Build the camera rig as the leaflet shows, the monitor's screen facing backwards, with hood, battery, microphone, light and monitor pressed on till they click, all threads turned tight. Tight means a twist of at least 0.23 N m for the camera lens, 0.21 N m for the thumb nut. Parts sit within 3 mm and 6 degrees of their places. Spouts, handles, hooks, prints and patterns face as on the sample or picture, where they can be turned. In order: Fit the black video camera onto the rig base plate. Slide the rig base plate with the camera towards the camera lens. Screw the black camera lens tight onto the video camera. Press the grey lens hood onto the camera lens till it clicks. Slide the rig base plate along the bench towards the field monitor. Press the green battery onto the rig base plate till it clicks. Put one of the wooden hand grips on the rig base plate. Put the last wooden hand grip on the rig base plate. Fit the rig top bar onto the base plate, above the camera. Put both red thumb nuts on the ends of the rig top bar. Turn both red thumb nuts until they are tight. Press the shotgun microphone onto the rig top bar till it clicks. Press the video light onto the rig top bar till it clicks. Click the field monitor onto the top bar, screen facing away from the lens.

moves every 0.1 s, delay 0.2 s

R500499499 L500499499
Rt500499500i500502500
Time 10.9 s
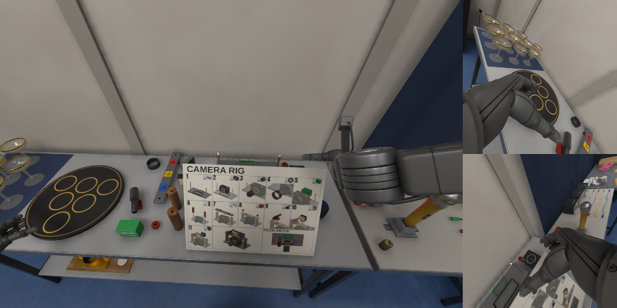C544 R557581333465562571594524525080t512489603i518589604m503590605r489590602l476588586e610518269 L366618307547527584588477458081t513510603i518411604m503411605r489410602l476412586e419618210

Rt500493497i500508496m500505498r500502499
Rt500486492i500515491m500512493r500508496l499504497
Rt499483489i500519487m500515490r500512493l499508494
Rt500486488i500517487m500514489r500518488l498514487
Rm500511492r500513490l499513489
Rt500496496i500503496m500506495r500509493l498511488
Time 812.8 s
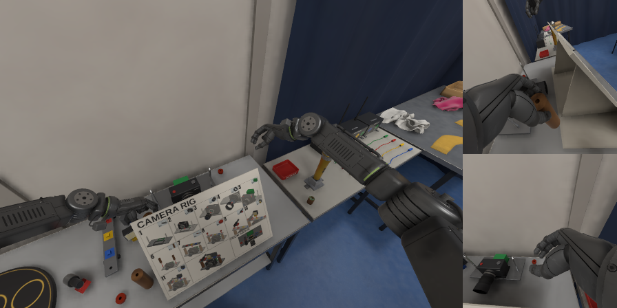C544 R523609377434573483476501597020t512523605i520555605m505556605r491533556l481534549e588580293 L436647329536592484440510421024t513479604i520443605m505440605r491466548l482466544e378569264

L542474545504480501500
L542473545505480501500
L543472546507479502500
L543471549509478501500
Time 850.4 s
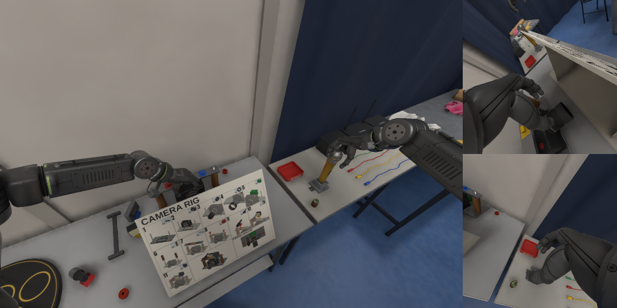C544 R589614362483598492473504596045t512510605i520568605m505569605r491533556l481534549e617571271 L461641348499600500409499458046t513490605i520431606m505431605r492466555l482467550e391567289

B504485562
B504484568
B505483574
B505483577
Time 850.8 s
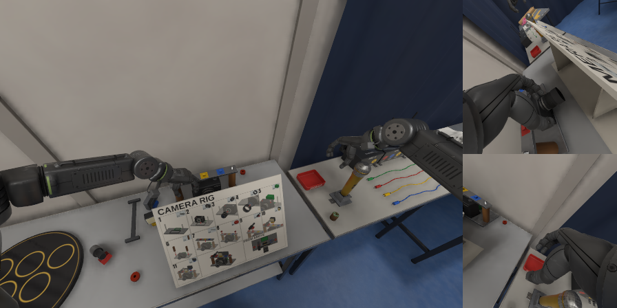C544 R589614361483598491473504596045t512510605i520568605m505569605r491533556l481534549e616571273 L461641348499600500409499458046t513490605i520431606m505431605r492466555l482467550e391567288

B505482579
B506482580
B506482580
B505482578
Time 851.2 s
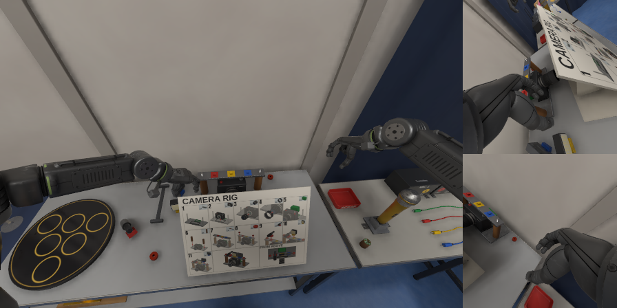C544 R589614362483598491473504596045t512510605i520568605m505569605r491533556l481534549e616571273 L461641348499600500409499458046t513490605i520431606m505431605r492466555l482467550e391567288

B505483574
B505484569
B504485563
B503487556
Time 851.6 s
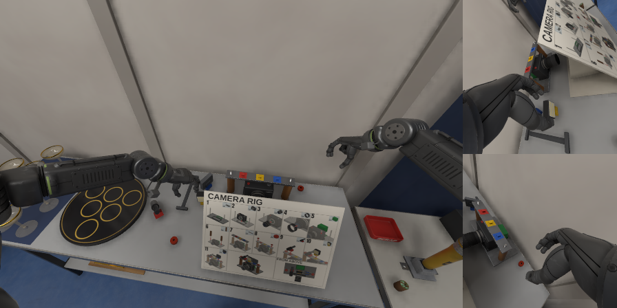C544 R589614361483598491473504596045t512510605i520568605m505569605r491533556l481534549e617571269 L461641348499600500409499458046t513490605i520431606m505431605r492466555l482467550e392567291

B503489548
B502491539
B502493529
B501496519
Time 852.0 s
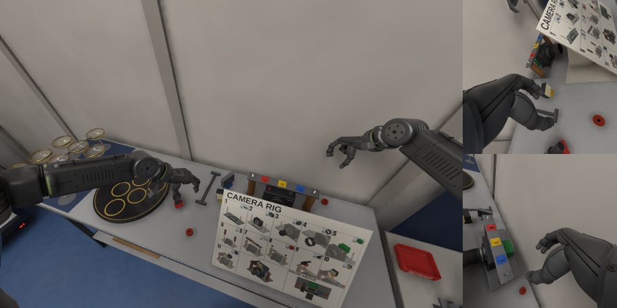C544 R589614361483598491473504596045t512510605i520568605m505569605r491533556l481534549e616571271 L461641348499600500409499458046t513490605i520431606m505431605r492466555l482467550e391567290

B501498509
hold
hold
hold
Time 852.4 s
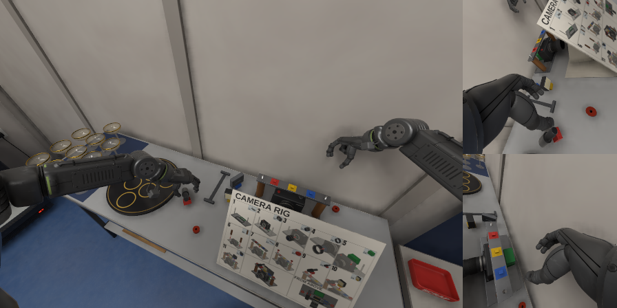C544 R589614361483598491473504596045t512510605i520568605m505569605r491533556l481534549e617571269 L461641348499600500409499458046t513490605i520431606m505431605r492466555l482467550e392567291

R500500499 L500500499
R500505499e498506502 L500505499e501506501
R499512499e499514502 L500512499e501514501
R499521499e499523502 L500521499e501523501
R499529499e499529502 L500529499e501529501
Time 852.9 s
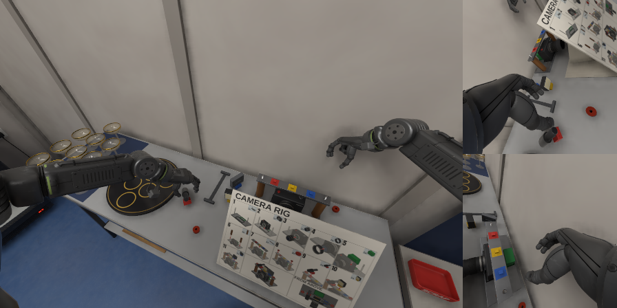C544 R589614362483598492473504596045t512510605i520568605m505569605r491533556l481534549e617572269 L461641348499600500409499458046t513490605i520431606m505431605r492466555l482467550e392568291

R500535499e498533502 L500535499e502534502
R500535499e498533501 L500536499e502534501
R500532498e498532501 L500532499e502532501
R500527498e499528502 L499527499e501528501
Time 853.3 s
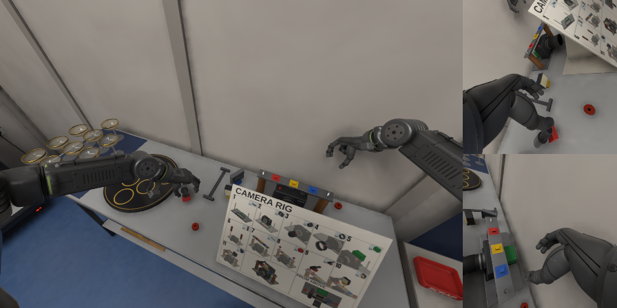C544 R589615362483598491473504596045t512510605i520568605m505569605r491533556l481534549e617572269 L461642348499600500409499458046t513490605i520431606m505431605r492466555l482467550e392569291

R500528498e499529502 L499528498e501529501
R500528499e499529502 L499528498e501529501
R499528499e498530502 L500528499e501530501
R499526499e498528502 L500527499e501528501
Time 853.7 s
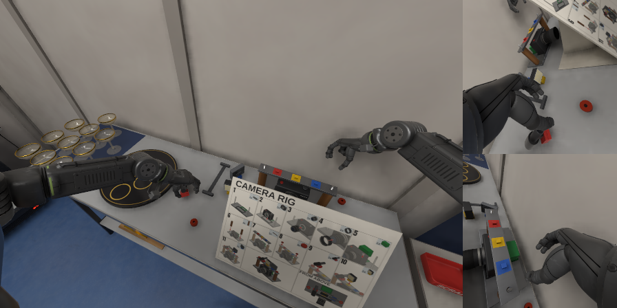C544 R589615361483598491473504596045t512510605i520568605m505569605r491533556l481534549e617573269 L461642348499600500409499458046t513490605i520431606m505431605r492466555l482467550e392569291

R499523499e499526502 L500524499e501526501
R500518499e499523502 L500519499e500523500
Re499517502
hold
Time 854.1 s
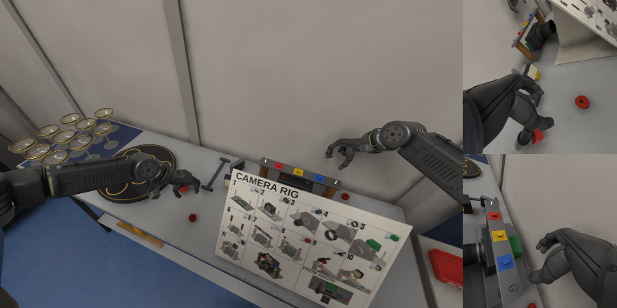C544 R589615361483598492473504596045t512510605i520568605m505569605r491533556l481534549e617571269 L461642348499600500409499458046t513490605i520431606m505431605r492466555l482467550e392568291

hold
hold
hold
R510505496500500498500 L502500492500504500500
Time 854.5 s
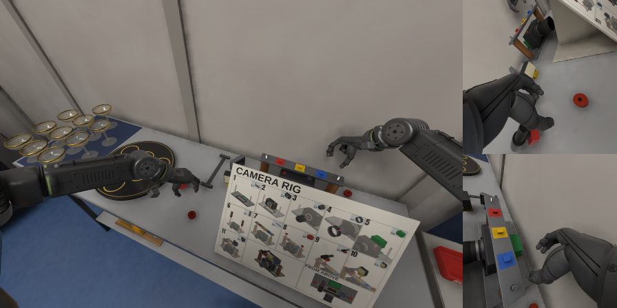C544 R589613362483598492473504596045t512510605i520568605m505569605r491533556l481534549e617571269 L461641348499600500409499458046t513490605i520431606m505431605r492466555l482467550e392567291

R521511493501500495500 L504499485500508500500
R534521489502500492500 L506498476500514499500
R541531487504501491500 L508497471500517499500
R544542487504503490500 L508499469500519499500
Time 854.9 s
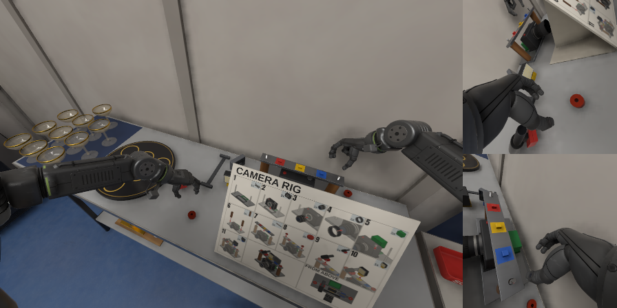C544 R595616360487599492474504596045t512510605i520568605m505569605r491533556l481534549e618572267 L462641344499600500406499465046t513490605i520431606m505431605r492466555l482467550e391567290

R544549489505504491500 L508502471499518499500
R539552492504504492500 L506508478499514499500
R533551495504504494500e496516497 L504513485499510500500
R523543496503503495500e495513501 L502512491
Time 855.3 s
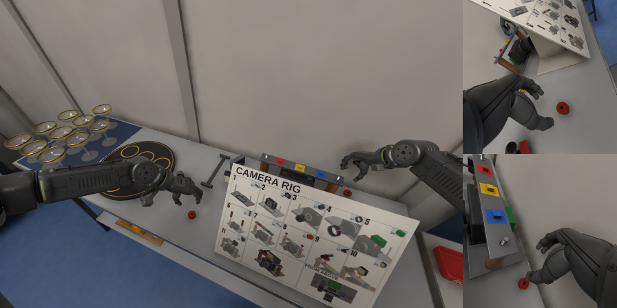C544 R610633357497600498477501597045t512510605i520568605m505569605r491533556l481534549e619576263 L465642335500600500401500485046t513490605i520431606m505431605r492466555l482467550e390569289

R514533497 L501508495500503500500
R507521498
R503512499
L499500499
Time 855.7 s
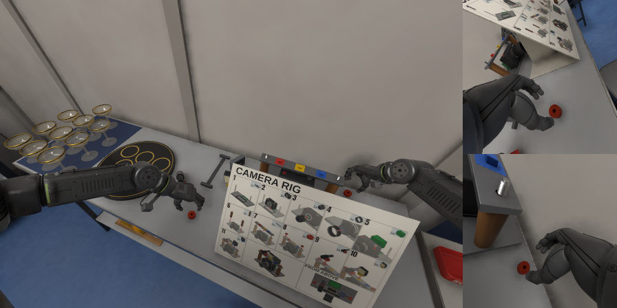C544 R615643357500600500479500598045t512510605i520568605m505569605r491533556l481534549e618579263 L465644333500600500401500488046t513490605i520431606m505431605r492466555l482467550e391570289

hold
hold
hold
hold
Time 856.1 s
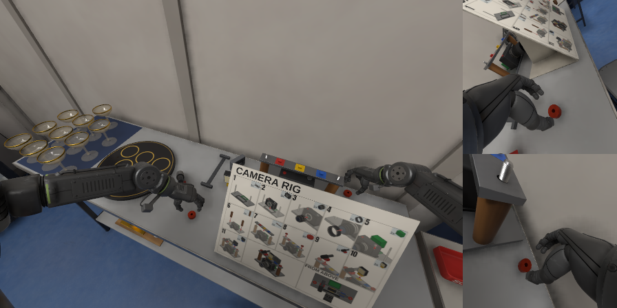C544 R615645357500600500480500598045t512510605i520568605m505569605r491533556l481534549e617580263 L465644334500600500401500488046t513490605i520431606m505431605r492466555l482467550e391570289

hold
R499499499 L499500499
R498499499 L498500499
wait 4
R500506498 L500507500
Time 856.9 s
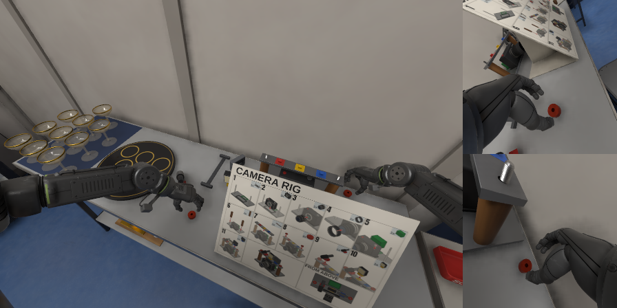C544 R615645357500600500480500598045t512510605i520568605m505569605r491533556l481534549e617580263 L465645333500600500401500488046t513490605i520431606m505431605r492466555l482467550e390570289

R500514498 L501515500
R500522498 L501523499e508510506
R499525499501500500500t500504500i500497500m500497500l501499501 L501525499t500498500i500503500m500503500e508510506
R499523499t500506500i500495500m500495500 L500523499t500495500i500505500m500505500e507509505
R499519499i500495500l501499501 L500519499i500505500m500505500
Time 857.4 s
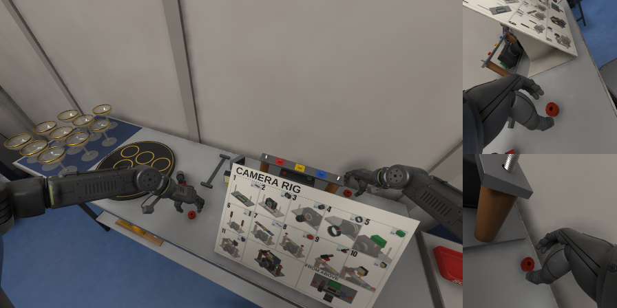C544 R615649357500600500480500598045t512510605i520568605m505569605r491533556l481534549e616583264 L465649334500600500401500488046t513490605i520431606m505431605r492466555l482467550e392573290

R499511499t500502500i500499500m500499500 Lt500496500i500504500m500504500
Rt501508499i500497500m500497500r500501499 Lt500497500l500500499
Rt500502500i500499500m500499500r500501500 L499502499t500491499i500505499m500505499r500500498l500500498
Rt501508498i500495499m500496499r500501498l500500499 Lt500497500i500504500m500503500r499500500l501500500
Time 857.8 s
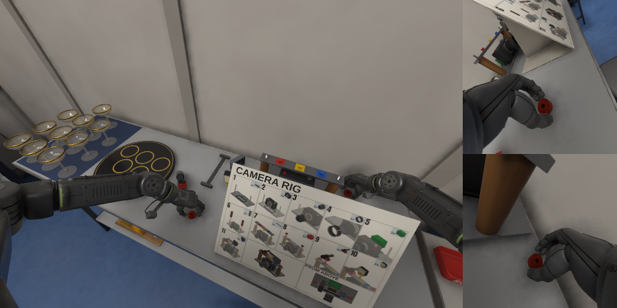C544 R615655357500600500480500598036t512516605i520564605m505564605r491533556l482533550e614585265 L465655334500600500401500489036t513485605i520437606m505437605r492466555l482467550e393574291

Rt500502500i500496500m500496500r501500500l500500501 Lt500496500i500505500m500505500r500500501l500500501
Rt500503500i500496500m500496500l500500501 Lt500497500i500504500m500504500r500500501l500500501
Ri500497501m500496501r500500501l500500501 Li500505500m500505500
Rt500503500i500496500m500496500 Lt500501500i500505500m500501500
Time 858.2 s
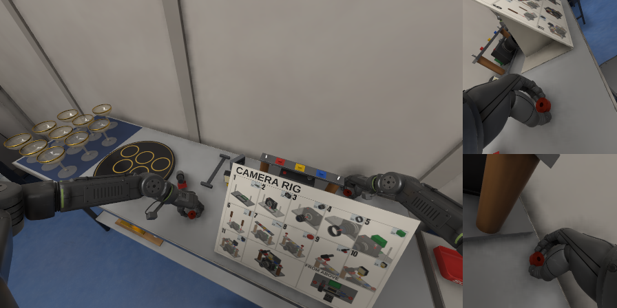C544 R615655357500600501480500598025t513522604i520559605m505560605r492534555l482533550e614585265 L465655334500600500401500488025t513480604i520442605m505442605r492466555l482467550e394575291

Rt500498500i500495500m500501500 Lt500495499i500502499m500502499
R500500499 Lt501487497i499504498m500505498r500500498l500500498
Rt500507499m500496499r500500499l500500499 Lt502483495i499505498m500506497l501500498
Rt501515497i499496499m500493498r500500497l501500498 Lr500500497
